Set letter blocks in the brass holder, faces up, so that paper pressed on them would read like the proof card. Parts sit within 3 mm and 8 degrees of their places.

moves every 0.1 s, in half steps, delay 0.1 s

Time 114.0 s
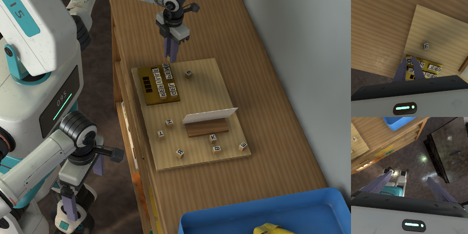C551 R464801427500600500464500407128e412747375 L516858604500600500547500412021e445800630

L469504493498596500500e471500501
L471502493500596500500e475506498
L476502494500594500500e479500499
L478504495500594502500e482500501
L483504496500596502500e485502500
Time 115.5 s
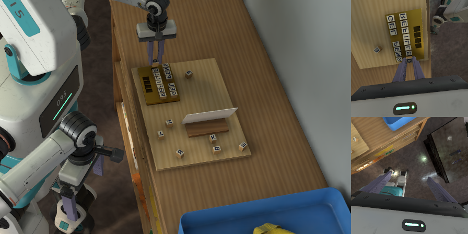C551 R464801427500600500464500407128e412747375 L504861601500600500403500477021e435800630

L500510500
L500522500
L500522500
L500518500
L500514500
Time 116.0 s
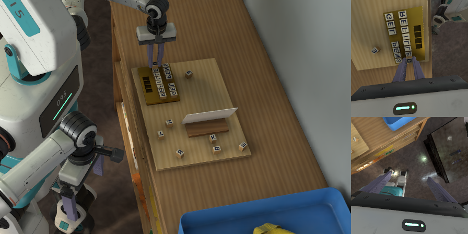C551 R464801427500600500463500407128e412747375 L504865601500600500403500477021e435799630

L500512500
L500510500
L500510500
hold
L500502500
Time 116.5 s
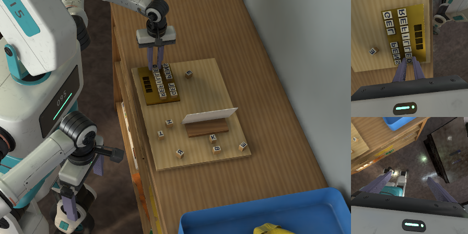C551 R464801427500600500463500407128e412747375 L504868601500600500403500477021e435799630

hold
hold
L500500500500502500510
L500500500500502500505
hold
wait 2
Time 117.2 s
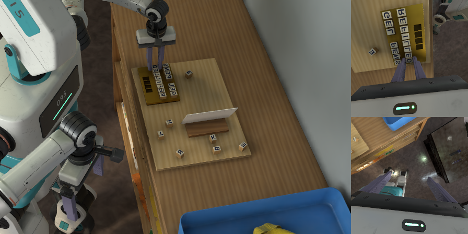C551 R464801427500600500463500407128e412747375 L504868601500600500403500477026e435799630

hold
L500500500500500500503
hold
L500492500e500510498
L500476500
L500472494
L504480483500498500500
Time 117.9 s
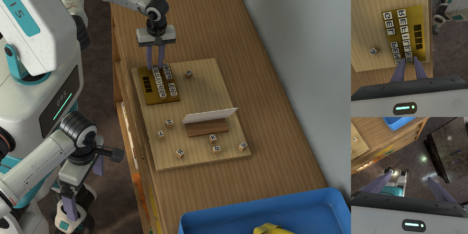C551 R464801427500600500463500407128e412747375 L504865601500600500403500477029e435800630

L509486461
L514488434500496500500
L521488410e579484501
L525490393498494500500e600476496
L528492384498492500500e618460487
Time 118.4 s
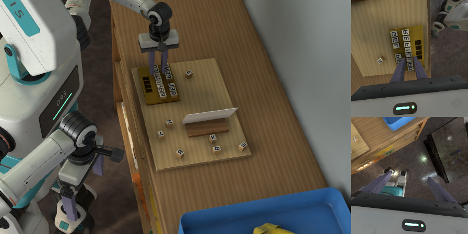C551 R464801427500600500464500407128e412747375 L508861584500600501403500475029e452795630

L528498380498492500500e628452474
L526502380498492500500
L526506382498492500500
L525510395498494499500e608456436
L521512412498494499500
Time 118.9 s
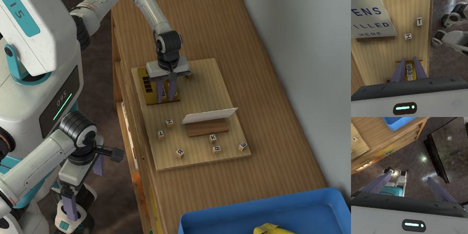C551 R464801427500600500463500407128e412748375 L515861552499600501405500467029e487782617

L516508434
L510506456
L507506478
L502506493
L500506500
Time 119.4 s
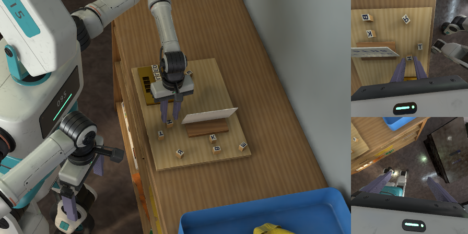C551 R464801427500600500464500407128e412748375 L518863539500600500406500465029e496779609

hold
L500500500500498500500
hold
L502500500500500500500
L502504500
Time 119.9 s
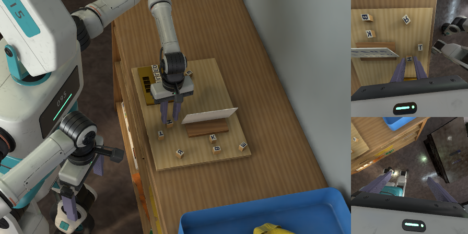C551 R464801427500600500463500407128e412748375 L518864539500600500407500465029e496779609

L500512500
L500520500
L500522502
L500518502500500500483
L500510500
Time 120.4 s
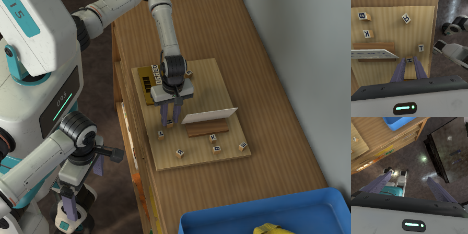C551 R464801427500600500463500407128e412748375 L518868539500600500406500465029e497780608

L500504498500500500471
hold
hold
hold
L500492500
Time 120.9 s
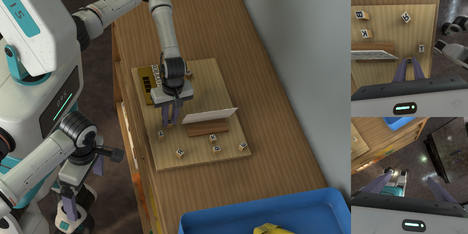C551 R464801427500600500463500407128e412748375 L518869539500600500406500465021e497780608

L500478500
L500464502500494500500
L497456505500484500500
L494464510500464500500
L492480517500440500500
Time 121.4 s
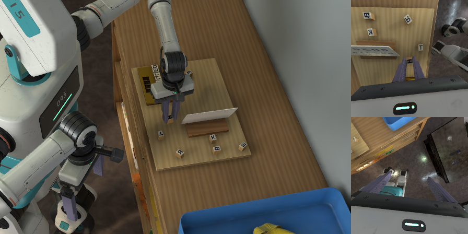C551 R464801427500600500463500407128e412748375 L518861540500600500410500456021e494779610

L488492526500422500500e476504520
L485494531500410500500e469506526
L481494538500406500500e460512531
L476494545500406502500
L473494550500404502500
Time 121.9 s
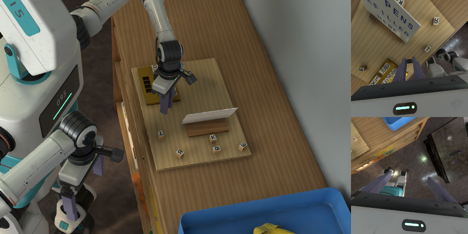C551 R464801427500600500463500407128e412747375 L514858548500600500469500405021e484782619

L472496554500404500500
L471500557502406500500
L471502557502406501500
L474504552500404502500e431534521
L477506547500404502500e438534516
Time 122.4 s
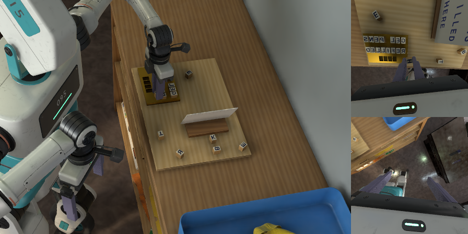C551 R464801427500600500463500407128e412747375 L506858563500600500556500417021e464791628

L479506540500406500500e443526510
L482506535502406500500e451520508
L486506528502408501500e466516504
L491506521500414502500
L493504514500432500500
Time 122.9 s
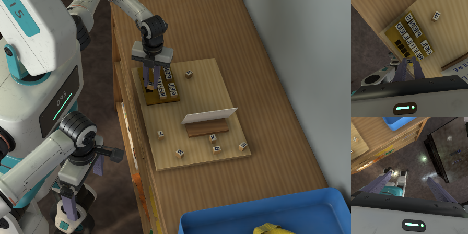C551 R464801427500600500463500407128e412747375 L501859573500600500600500492021e452796630

L494502510500454500500
L497502505500476500500
L499506502500490500500
L500506500
L500504500
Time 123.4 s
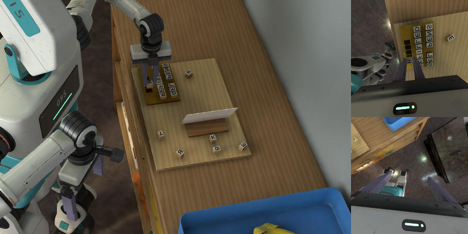C551 R464801427500600500463500407128e412747375 L500860575500600500597500523021e449797630

hold
L500500500
hold
L500504500
L500516500
L500522500
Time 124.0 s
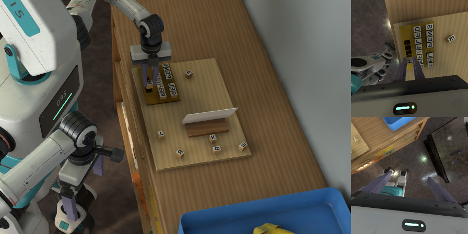C551 R464801427500600500463500407128e412747375 L500862575500600500597500523021e449796630

L500518500e496506501
L500514500
L500512500
L500512500
L500512500
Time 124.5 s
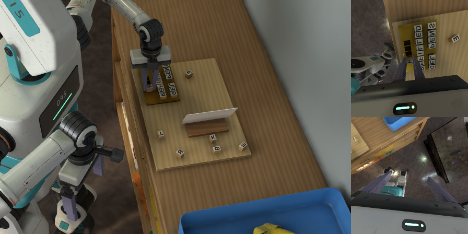C551 R464801427500600500463500407128e412747375 L500866575500600500597500523021e449797630

L500508500
L500504500
hold
hold
L500500500500500500510
L500500500500500500505
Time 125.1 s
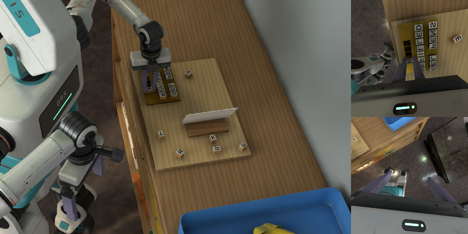C551 R464801427500600500463500407128e412747375 L500868575500600500597500523021e449797630

hold
hold
hold
hold
L500500500500500500503
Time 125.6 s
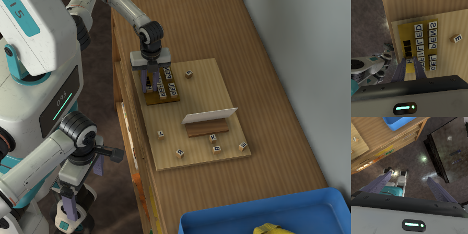C551 R464801427500600500463500407128e412747375 L500868575500600500597500523026e449797630

hold
L500498500
L500484500
L500472502
L502476501500498500500
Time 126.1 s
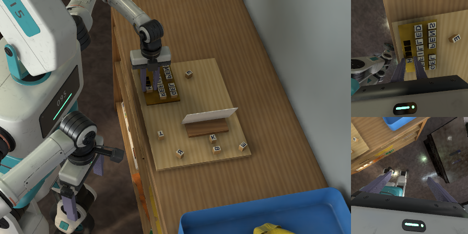C551 R464801427500600500463500407128e412747375 L500865575500600500597500523029e449797630

L509486504
L524490513500492500500
L542490527500484500500
L566490539500474500500e528496497
L584492549500466500500e544492493
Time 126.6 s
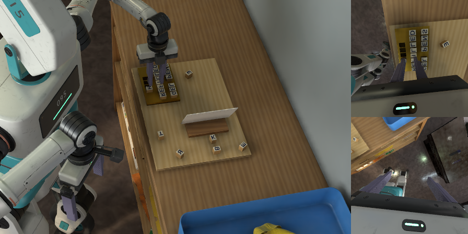C551 R464801427500600500463500407128e412748375 L510861581500600500594500535029e453796630

L594498555500462500500e546482495
L592502555500460500500e548478492
L580506548502464500500e545482491
L565510537501470498500
L544510526501480498500
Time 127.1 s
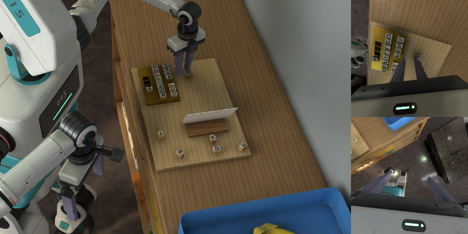C551 R464801427500600500463500407128e412748375 L533862594499600499576501565029e466791627

L527506516501488498500
L512506507
L502508501
L500506500500500500500
hold
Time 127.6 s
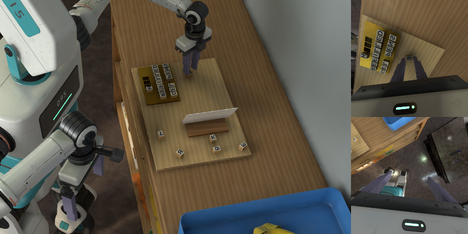C551 R464801427500600500463500407128e412747375 L536864596500600500573500569029e468790627

hold
L500508500
L500516500
L500520500
L500520500500500500483
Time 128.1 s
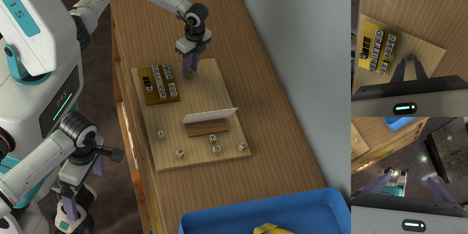C551 R464801427500600500463500407128e412747375 L536867596500600500573500569029e468790627

L500516500
L500508500500500500471
hold
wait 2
L500498500
L500484500
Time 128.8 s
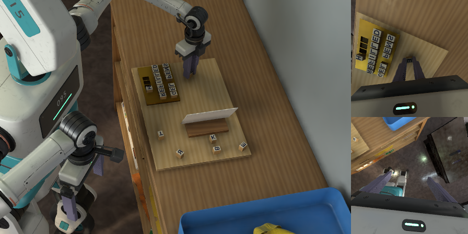C551 R464801427500600500463500407128e412747375 L536869596500600500573500569021e469789626

L500470500500502500500
L498460499500512500500
L493458498500524500500
L491472496500546500500
L486488493500568500500
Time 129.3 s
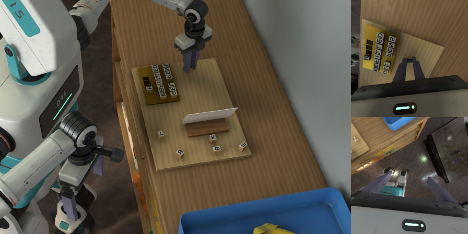C551 R464801427500600500463500407128e412747375 L535860596500600500582500558021e467790627

L481496490500582500500
L477496489500590500500e483510504
L470496489500592500500e479514505
L466494486500594500500e475512506
L459494484500594500500e474514504
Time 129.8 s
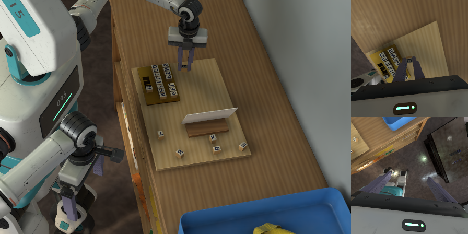C551 R464801427500600500463500407128e412748375 L529858593500600500598500480021e461792628

L454496481500594502500e472514505
L453498479500594502500e472514505
L451500479500592500500e470512503
L452500481500592500500e466512504
L454502481500594502500e474510502
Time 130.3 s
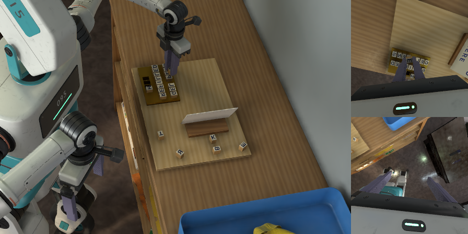C551 R464801427500600500463500407128e412747375 L516858587501600500545500411021e453796630

L456504480499594502500e474508502
L460504481498594500500e475506500
L465504484500594500500e478504501
L468504487500594500500e480502501
L473506490500592502500e482502502
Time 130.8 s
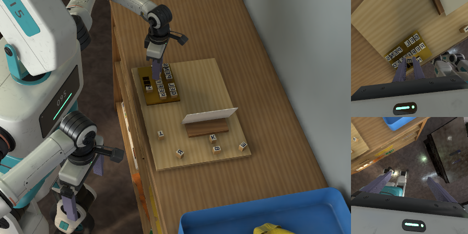C551 R464801427500600500463500407128e412747375 L505858583500600500458500409021e446798630

L479506491500592502500e490502500
L483504492499586502500e488500503
L488502495498576500500e490498500
L491502496500556500500e492498502
L493502496500534500500e496498501
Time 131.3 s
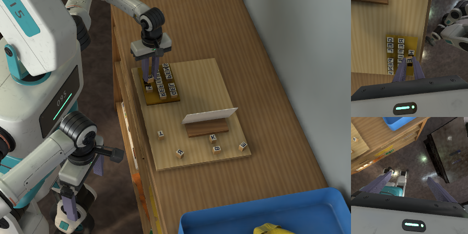C551 R464801427500600500464500407128e412747375 L500860581500600500406500466021e443798630

L498504499500516500500
L500506500
hold
L500502500500500500500
hold
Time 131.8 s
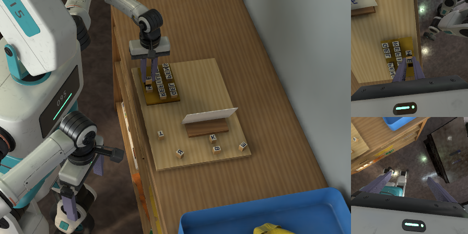C551 R464801427500600500463500407128e412747375 L499861580500600500403500477021e443798630

hold
L500510500
L500520500
L500522500
L500518500
L500514500
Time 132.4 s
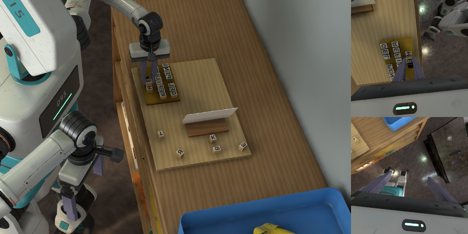C551 R464801427500600500463500407128e412747375 L499865580500600500403500477021e443797630

L500512500
L500510500
L500510500
hold
hold
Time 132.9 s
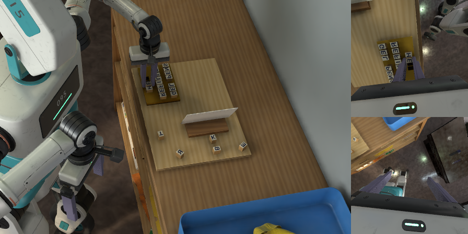C551 R464801427500600500463500407128e412747375 L499868580500600500403500477021e443796630

L500500500
hold
L500500500500500500510
L500500500500500500505
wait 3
L500500500500500500503
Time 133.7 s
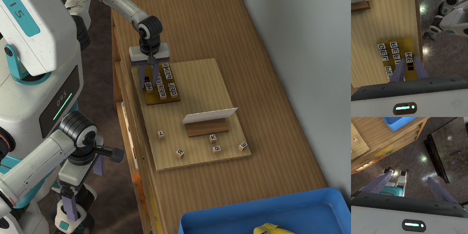C551 R464801427500600500463500407128e412747375 L499868580500600500403500477026e443796630

L500498500
L500484500e498508499
L500472498e501508498
L503476487500490500500e513500501
L505486472500476500500e531492500
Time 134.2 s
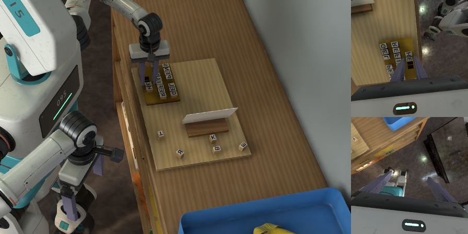C551 R464801427500600500463500407128e412747375 L499863579500600500404500474029e444797630

L511492446500454500500e565486496
L515494420500434500500
L517492405500424500500
L520492400500418500500
L527492394498414500500
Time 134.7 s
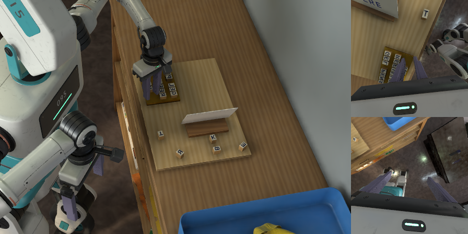C551 R464801427500600500463500407128e412747375 L503861558500600501436501423029e472788625

L532492391498412500500
L540494389498410500500e623442405
L548498387498408499500e607450399
L557500391500406498500
L561506396498406500500
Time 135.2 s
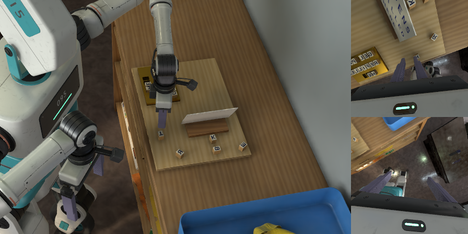C551 R464801427500600500464500407128e412747375 L515860527500600501516501401029e504774599

L559510407498410499500
L549510424498418499500e538496422
L536508446498436499500e523496445
L525506467498458499500
L513506484500478498500
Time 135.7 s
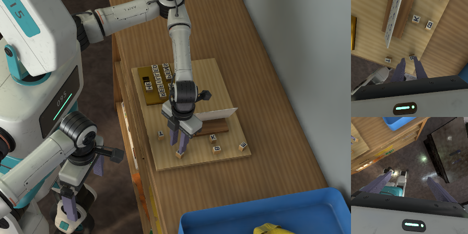C551 R464801427500600500463500407128e412747375 L526862509499600500572501430029e514773581

L505508495500492498500
hold
hold
L500500500500500500500
hold
L500502500
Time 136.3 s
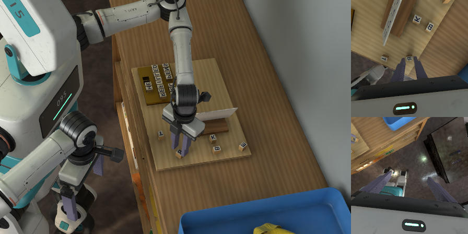C551 R464801427500600500463500407128e412748375 L527864508500600500576500435029e515774578

L500510500
L500516500
L500522502
L500522500500500500483
L500514500
